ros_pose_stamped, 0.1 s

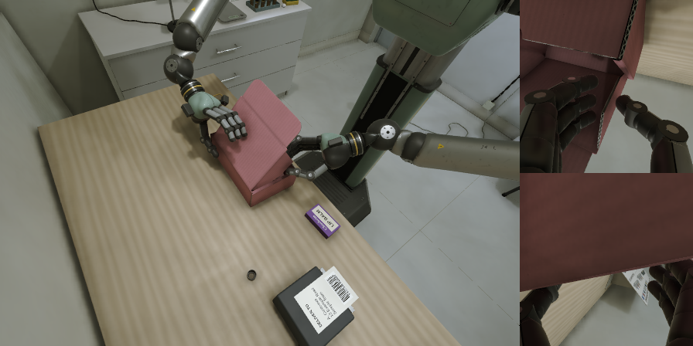R 640 -94 112, -1 90 -43, -36 40 84, 96, tips 0 -58 145, 23 56 147, 0 56 147, -23 56 147. L 543 60 119, 80 -45 -40, 41 89 -20, 20, tips 0 20 145, 23 -18 147, 0 -18 146, -23 -18 146. Base. Camera 880 279 625, -41 -39 -82, -78 62 10
right_pose: {position: {x: 0.6400, y: -0.0941, z: 0.1117}, orientation: {x: -0.158, y: 0.832, z: 0.524, w: 0.093}}
right_gripper: {position: 0.0962}
right_thumb: {thumb_x: 0.0000, thumb_y: -0.0578, thumb_z: 0.1450}
right_index: {index_x: 0.0230, index_y: 0.0561, index_z: 0.1468}
right_middle: {middle_x: 0.0000, middle_y: 0.0561, middle_z: 0.1468}
right_ring: {ring_x: -0.0230, ring_y: 0.0561, ring_z: 0.1472}
left_pose: {position: {x: 0.5429, y: 0.0601, z: 0.1188}, orientation: {x: 0.124, y: 0.826, z: -0.197, w: 0.513}}
left_gripper: {position: 0.0205}
left_thumb: {thumb_x: 0.0000, thumb_y: 0.0197, thumb_z: 0.1448}
left_index: {index_x: 0.0230, index_y: -0.0177, index_z: 0.1469}
left_middle: {middle_x: 0.0000, middle_y: -0.0185, middle_z: 0.1463}
left_ring: {ring_x: -0.0230, ring_y: -0.0181, ring_z: 0.1461}
base: {forward: 0.0000, left: 0.0000, turn_left: 0.000}

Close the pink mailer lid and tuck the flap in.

right_pose: {position: {x: 0.6394, y: -0.0939, z: 0.1110}, orientation: {x: -0.137, y: 0.833, z: 0.529, w: 0.081}}
right_gripper: {position: 0.0874}
right_thumb: {thumb_x: 0.0000, thumb_y: -0.0487, thumb_z: 0.1450}
right_index: {index_x: 0.0230, index_y: 0.0525, index_z: 0.1467}
right_middle: {middle_x: 0.0000, middle_y: 0.0530, middle_z: 0.1468}
right_ring: {ring_x: -0.0230, ring_y: 0.0535, ring_z: 0.1467}
left_pose: {position: {x: 0.5187, y: 0.0631, z: 0.1301}, orientation: {x: 0.124, y: 0.826, z: -0.197, w: 0.513}}
left_gripper: {position: 0.0206}
left_thumb: {thumb_x: 0.0000, thumb_y: 0.0194, thumb_z: 0.1446}
left_index: {index_x: 0.0230, index_y: -0.0176, index_z: 0.1470}
left_middle: {middle_x: 0.0000, middle_y: -0.0189, middle_z: 0.1466}
left_ring: {ring_x: -0.0230, ring_y: -0.0180, ring_z: 0.1461}
base: {forward: 0.0001, left: -0.0001, turn_left: 0.000}
